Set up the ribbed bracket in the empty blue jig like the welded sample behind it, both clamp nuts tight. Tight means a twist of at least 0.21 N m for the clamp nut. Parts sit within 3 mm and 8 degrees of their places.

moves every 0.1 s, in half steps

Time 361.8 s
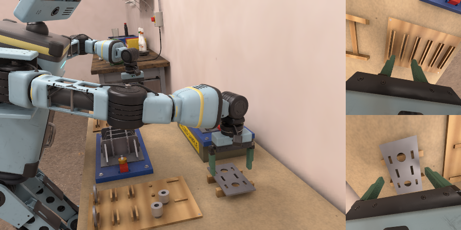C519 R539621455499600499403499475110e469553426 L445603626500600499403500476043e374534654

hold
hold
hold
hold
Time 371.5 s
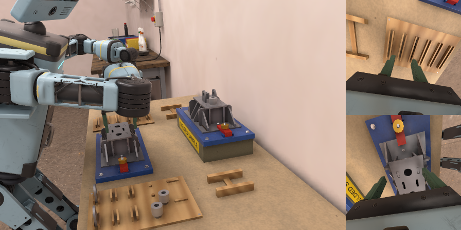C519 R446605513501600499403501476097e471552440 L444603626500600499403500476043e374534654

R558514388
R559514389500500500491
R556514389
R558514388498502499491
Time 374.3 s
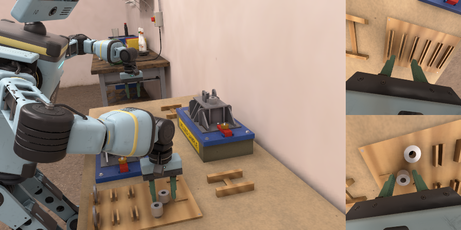C519 R486629436500600499403499476047e437549381 L444603626500600500403500476043e374534654

R502498501500500500460
R500498500500500500460
R500500500500500500460
R500500500500500500468
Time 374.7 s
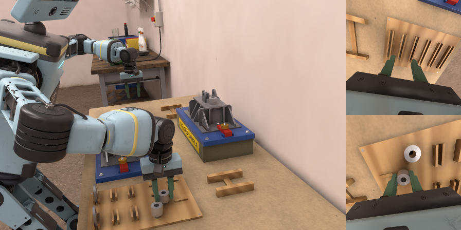C519 R486629436500600499403499476031e437549381 L444603626500600500403500476043e374534654

hold
hold
R500488500
R500472500
R499444502
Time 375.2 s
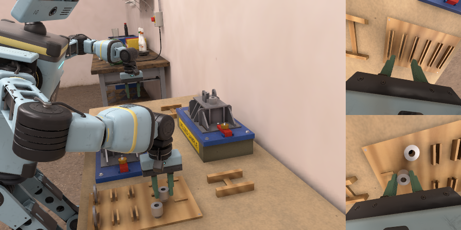C519 R486625436499600499403499476031e437549381 L444603626500600500403500476043e374534654

R494428511
R477440548e512484507
R459464588e534496524
R453476605e547502534
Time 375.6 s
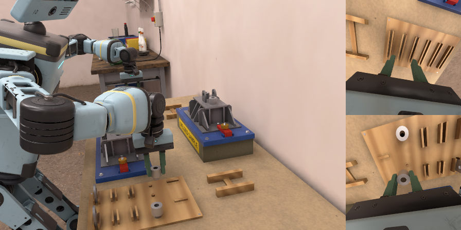C519 R480614449500600499403500476031e439546382 L444603626500600500403500476043e374534654

R450480606500500500500e552506543
R449480607e558508553
R449480607e562508564
R450480606e564508573
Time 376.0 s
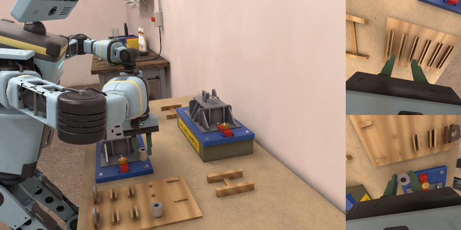C519 R469609472500600499403500476031e452547394 L444603626500600500403500476043e374534654

R450478606e563506585
R447478606e560506595
R447478606e555504604
R447480606e549504612
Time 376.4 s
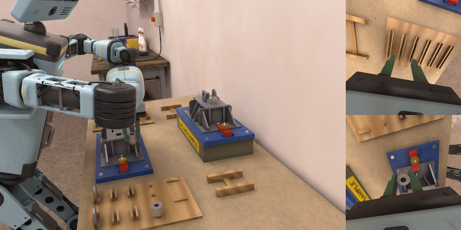C519 R457605495501600499403500476031e465549415 L444603626500600500403500476043e374534654

R450478606e542500619
R450478606e531496623
R450480606
R450478606
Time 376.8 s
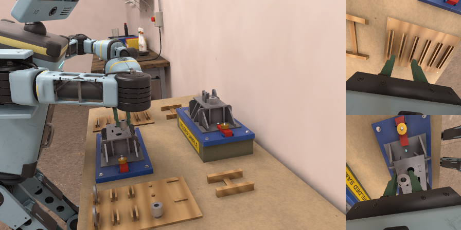C519 R447601516501600499403501476031e472548443 L444603626500600500403500476043e374534654

R450480603
R454488594
R462500577
R480516542
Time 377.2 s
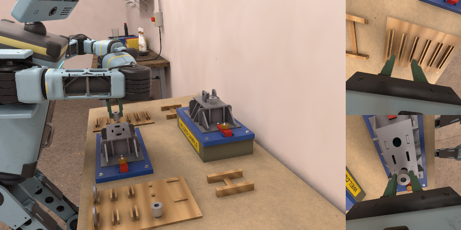C519 R437599537501600499403501476031e470548467 L444603626500600500403500476043e374534654

R493526512
R500524500
R501516498
R501508498
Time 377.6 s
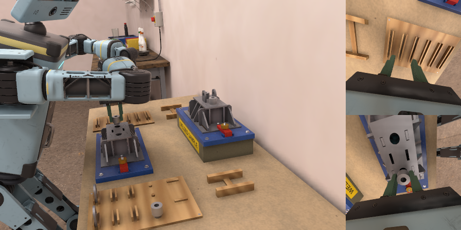C519 R436604537501600499403501476031e470551468 L444603626500600500403500476043e374534654

hold
hold
hold
R500502500493500499500
R500506500487498497500
